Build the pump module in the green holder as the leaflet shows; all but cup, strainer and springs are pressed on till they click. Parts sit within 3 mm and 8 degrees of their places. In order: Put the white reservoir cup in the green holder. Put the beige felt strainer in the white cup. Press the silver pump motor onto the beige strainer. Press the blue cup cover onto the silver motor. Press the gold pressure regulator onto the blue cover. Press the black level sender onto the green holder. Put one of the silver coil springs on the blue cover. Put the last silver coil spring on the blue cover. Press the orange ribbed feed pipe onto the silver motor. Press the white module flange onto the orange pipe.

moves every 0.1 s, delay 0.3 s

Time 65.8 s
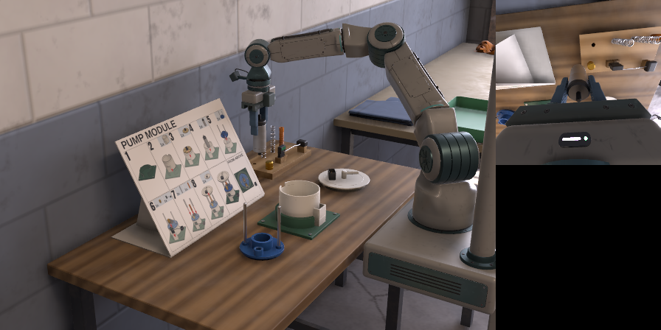C522 R505664721500600501555499583038e591597703

R514490443499499499500
R515490443
R516491443
R517491444500500500500
R520492445
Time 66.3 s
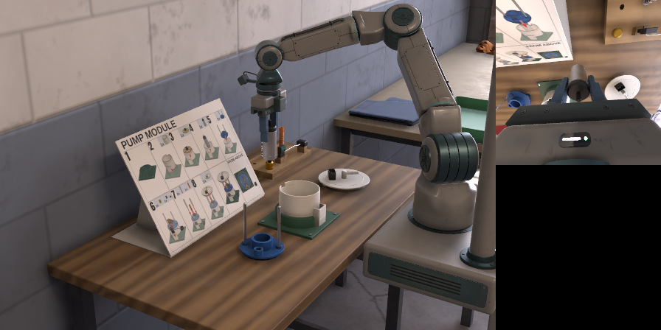C522 R512659692501600501554499584038e598584695

R523492446
R524499451
R522509459
R517522470
R512532481e492502500
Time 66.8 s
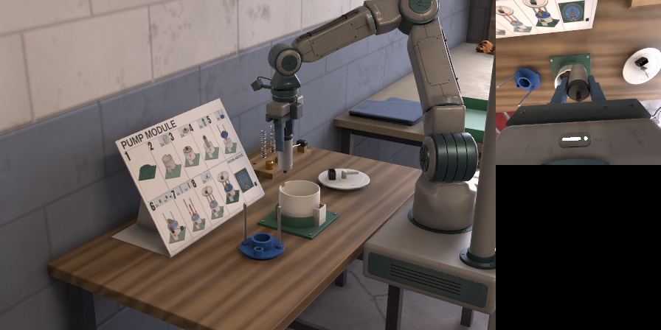C522 R523656665500600501554499584038e604572684

R507534490e487506505
R503527496
R501515499
R500505500
hold
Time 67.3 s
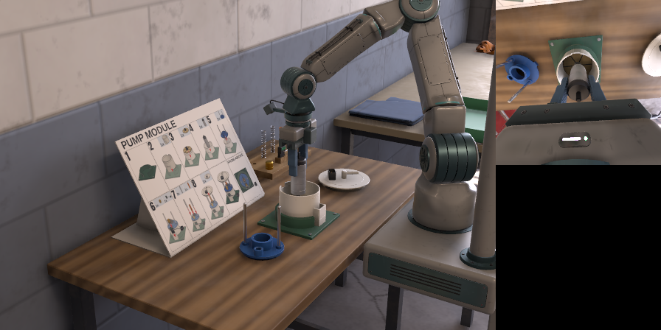C522 R529669653501600501554499584038e603570680

hold
R500500500
R501501499
R502503498
R502504498
R502504499
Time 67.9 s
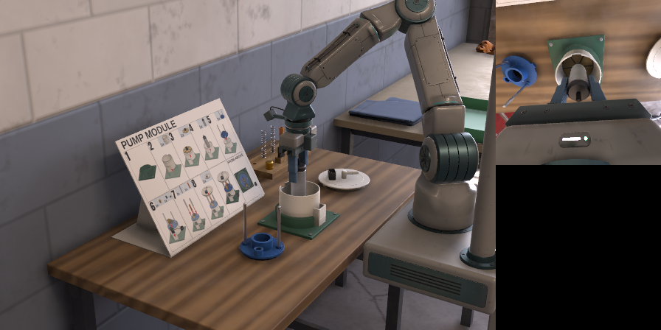C522 R529672653501600501554499584038e601570681

R501504500
R500505500
R500505500
R500505500
R501505500
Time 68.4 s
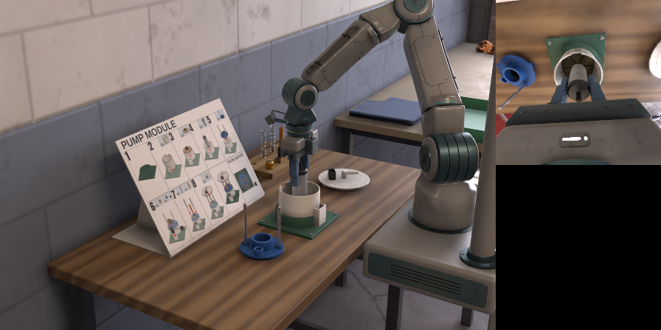C522 R530675653501600501554499584038e600571681

R500505500
R500505500
R500505500
R500507500
R500509500
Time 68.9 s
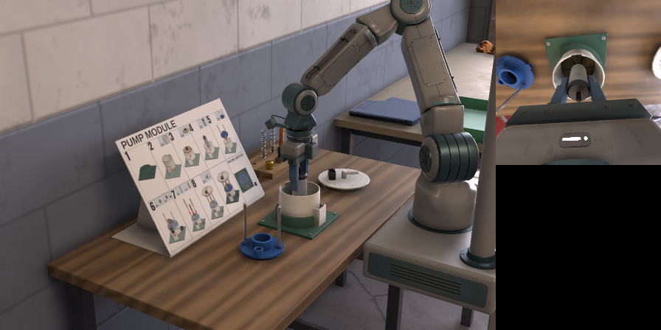C522 R530678653501600501554499584038e599572682

R501511501
R500499500
hold
hold
R501500500
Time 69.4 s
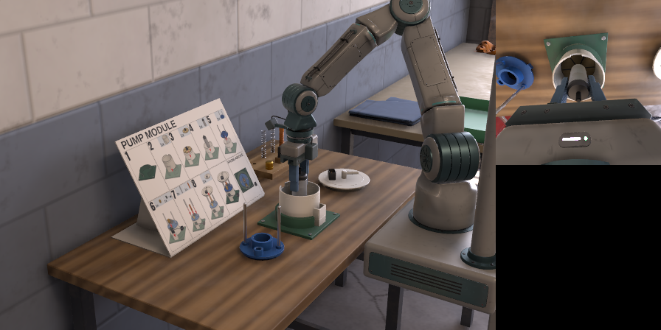C522 R530678653500600501554499584038e598572682

hold
hold
R501498500
R501497500
hold
hold
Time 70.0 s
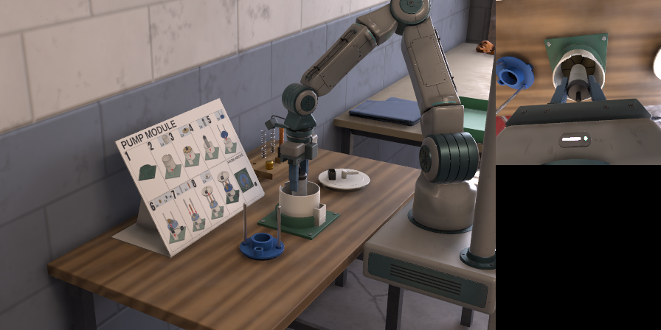C522 R530678653500600500554500584038e598572682

hold
R500500500
R500502500500500500516
hold
hold
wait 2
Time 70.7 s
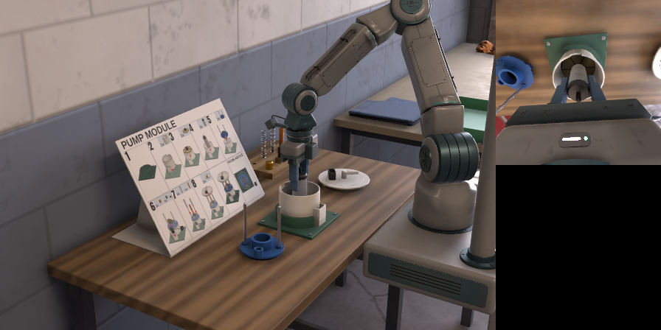C522 R530678653501600501554499584043e598571681

hold
R500493500
R500485500
R500476500
R501471498500501500505
R506475493500505500500
R511484486500510500506
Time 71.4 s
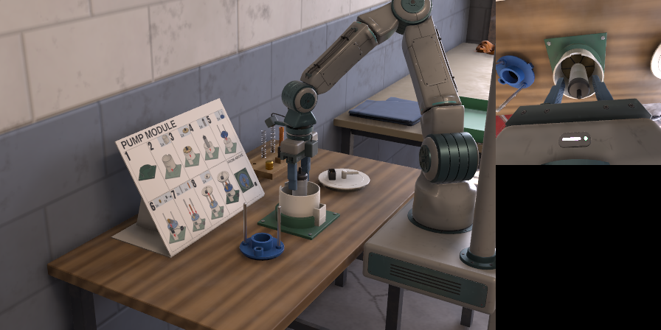C522 R530675653501600501554499584054e600571681

R514492480500515501500e511486479
R513496476500518501506e508485476
R507499476500520500500e500487474
R498500476500520500507e492489474
R490500477500520500500
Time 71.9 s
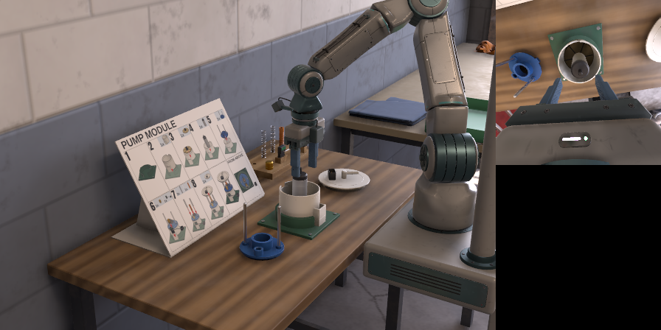C522 R534665648500600501564499577064e607565673

R485499477500520500506
R481499478500520500500
R478499478500519501507
R476500479499519501500
R475500479499520501506
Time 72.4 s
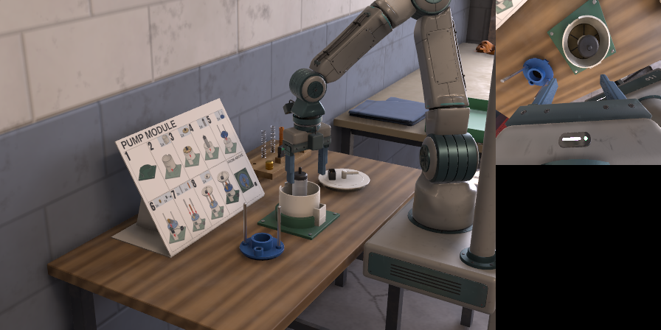C522 R533665636500600501587499550083e603559660

R473500479500520500500
R473500479500520500506e470509500
R473501478500520501500e469514508
R474502479500519501506e467519516
R476504480500518500500e461530529
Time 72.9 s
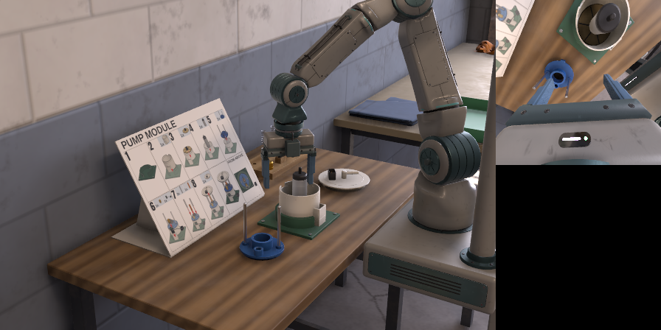C522 R521665625500600500598499517096e590560655

R478505482500516500500e455545544
R483507487500512500500e458553547
R489506493500508501500e468549538
R495504496500505501500e482530521
Re493512508
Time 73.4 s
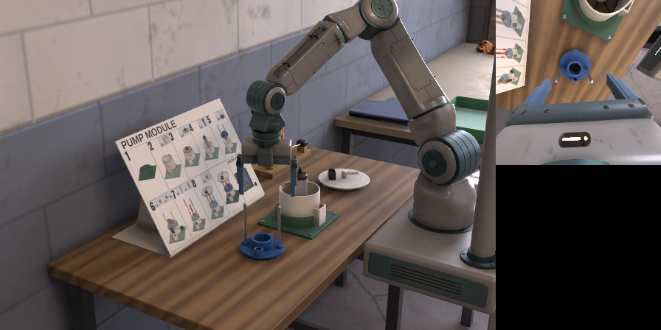C522 R508666614501600500599499485108e571573666

hold
hold
R501505500500499500500e497506503
R502512500e492515509
R503523500500499500500e483537520
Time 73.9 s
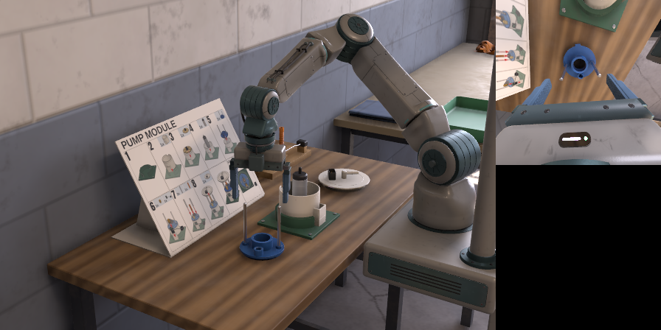C522 R505667612500600500597500477108e562587676

R503529500500499500500e478553526
R502527501e479556524
R501518500e485545517
R501509500e492527509
hold
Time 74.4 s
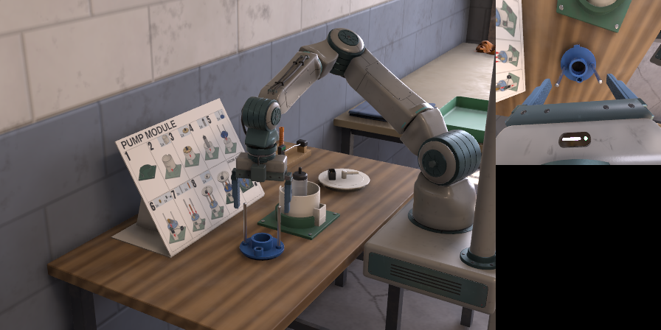C522 R506675612500600500598500478108e556599683

hold
hold
hold
R500500500500500500460
R500500500500500500460
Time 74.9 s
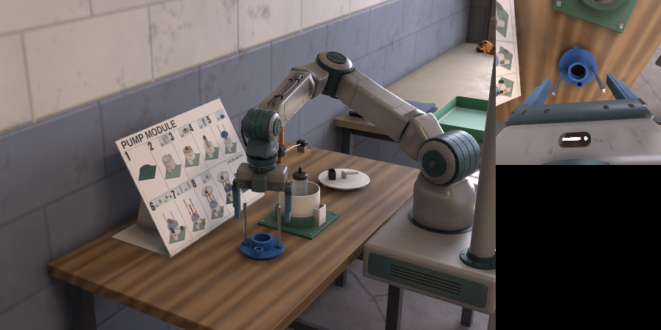C522 R506680612500600500598500478108e552612687

R500500500500500500460
R500500500500500500490
R500499500500500500490e501495499
R500493500500499500490e508474492
R500485501500498500500e513463489
R503474508500493500500e518470497
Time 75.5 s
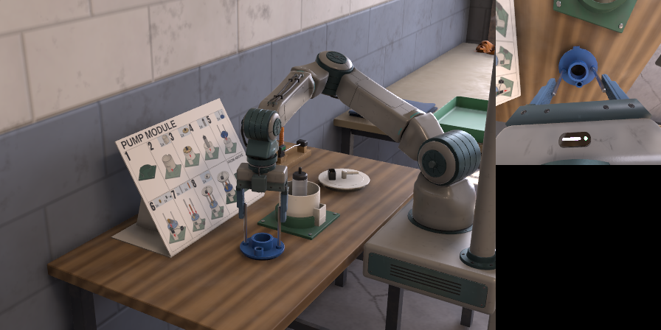C522 R506680612500600500598500478089e552612687

R505467517500487500500e520484508
R507464524500483500500e523492515
R508463526500481500500e523495516
R508465526500480500500e522498516
R507466527500479499500e521499515
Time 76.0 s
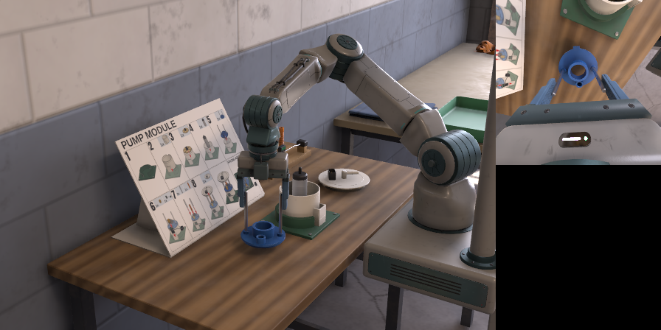C522 R507671615500600500599500488089e559600686

R508467526500479499500e519500514
R508466526500480500500e518501513
R508467526500480500500e520496510
R508468527500480500500e524488505
R508468526501480500500e526484502
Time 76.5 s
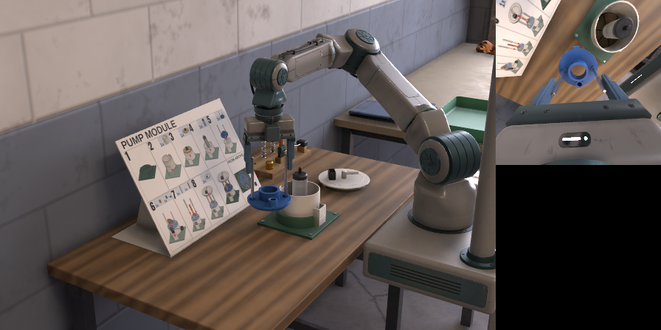C522 R511654629500600500597500523089e570599694

R510468525501480500500e528481500
R512470524500480500500e530479498
R514473523500480499500e533477496
R518478520500480500500e532483498
R522485516500481500500
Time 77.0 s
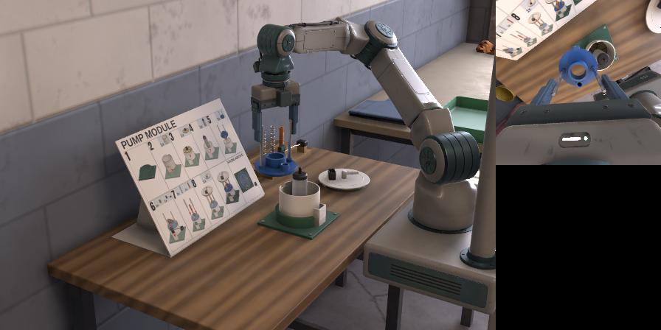C522 R515637642499600501583500555089e582594697

R525500512500483500500
R524516508500486499500
R518531504500491499500e511518516
R511538502500495499500e505519515
R505534501e501515511
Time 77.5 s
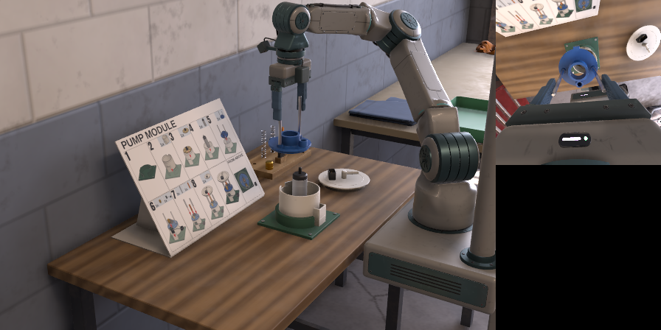C522 R525629651499600501560500580089e597589699

R502523500e500509506
R501511499e500504503
hold
hold
hold
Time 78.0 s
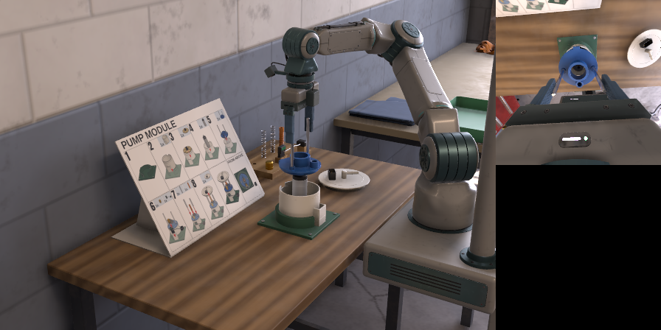C522 R530644653500600501553500585089e600596705

hold
R500501501
R500503502501500501500
R500505502
R500505501
R500505500
R500506500
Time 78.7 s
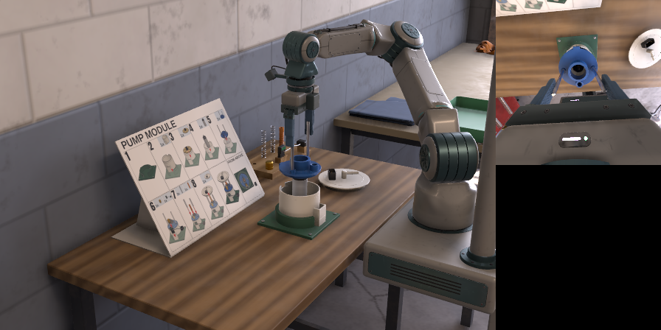C522 R530646653499600501553500585089e600597706

R500506500
R500506500
R500505500
R500505500e498505502
R500505500
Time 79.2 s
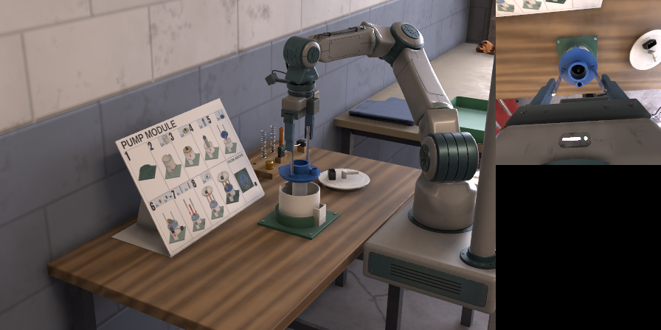C522 R530649653499600501553500585089e600597706

R500506500
R500506500
R500506500
R501505500
R501505500
